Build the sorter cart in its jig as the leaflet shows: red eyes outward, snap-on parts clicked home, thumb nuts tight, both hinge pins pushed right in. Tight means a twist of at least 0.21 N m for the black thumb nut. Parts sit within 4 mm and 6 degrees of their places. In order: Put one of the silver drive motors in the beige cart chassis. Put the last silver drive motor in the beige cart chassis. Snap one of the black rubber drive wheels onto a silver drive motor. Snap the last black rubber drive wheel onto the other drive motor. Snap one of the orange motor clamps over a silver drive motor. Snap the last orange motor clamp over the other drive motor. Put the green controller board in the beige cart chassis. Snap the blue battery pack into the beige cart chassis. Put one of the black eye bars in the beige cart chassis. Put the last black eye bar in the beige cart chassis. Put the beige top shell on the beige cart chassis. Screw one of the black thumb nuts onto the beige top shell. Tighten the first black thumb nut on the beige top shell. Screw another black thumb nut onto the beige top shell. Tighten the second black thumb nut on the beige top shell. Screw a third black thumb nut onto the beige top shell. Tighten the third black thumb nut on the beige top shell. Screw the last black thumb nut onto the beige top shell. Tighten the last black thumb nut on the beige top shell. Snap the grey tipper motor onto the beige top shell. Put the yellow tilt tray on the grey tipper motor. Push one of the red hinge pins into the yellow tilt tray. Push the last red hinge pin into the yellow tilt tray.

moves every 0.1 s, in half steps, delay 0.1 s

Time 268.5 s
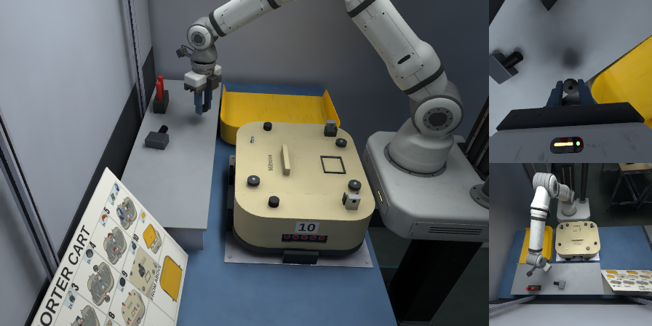C539 R478657502499600500556501583029e554552484

R581452417498478499500
R583454416498476499500
R583456416500478500500
R583460416501480498500
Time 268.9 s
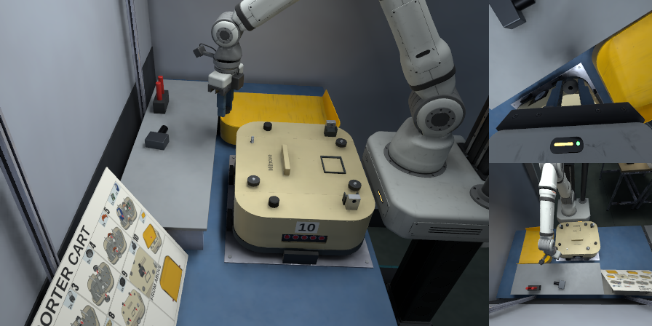C539 R495647485499600500543501591029e569537474

R580466419499484497500
R567480430498490499500
R551496446498494499500
R529514468
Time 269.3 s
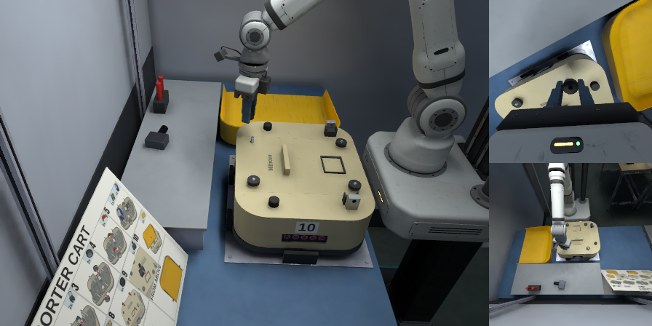C539 R510641470499600500533500594029e585529467

R511526488
R501520498
R500508500
hold
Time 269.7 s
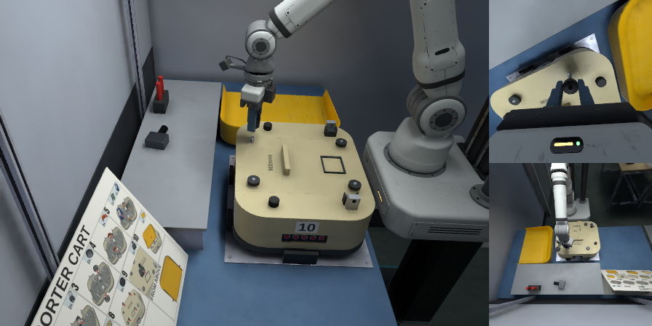C539 R513645467500600499533500594029e586528466

hold
R500508500
R500518500500502500500
R500524500
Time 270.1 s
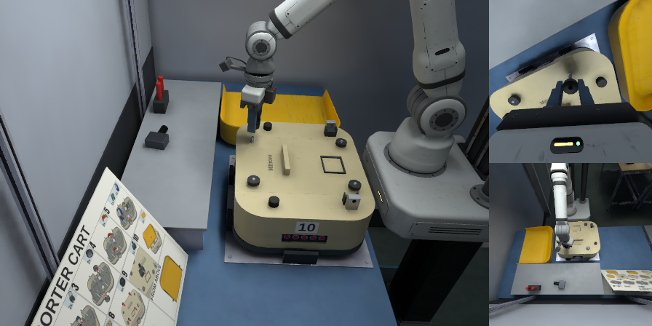C539 R513646467500600499533500594029e585529466

R500526500
R500524500
R500522500
R498520499
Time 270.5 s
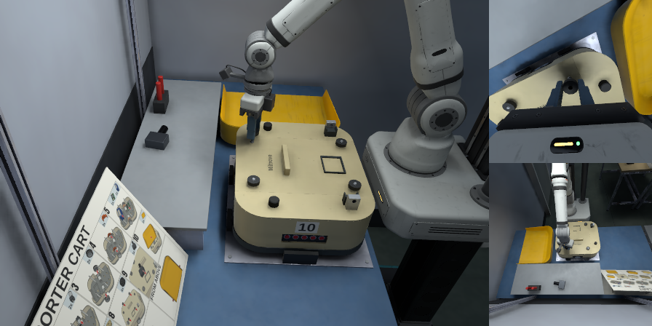C539 R513652467500600499534500594029e582530466

R500516500
R500510500
hold
hold
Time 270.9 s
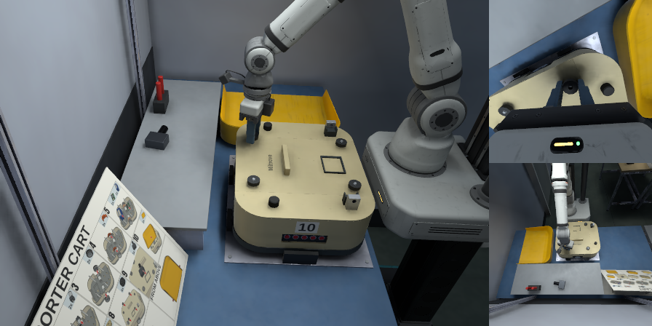C539 R513655467500600499534500594029e580531466

hold
R501506498
R501512498500508500500
R500510500500550500500
R501506498500594500500
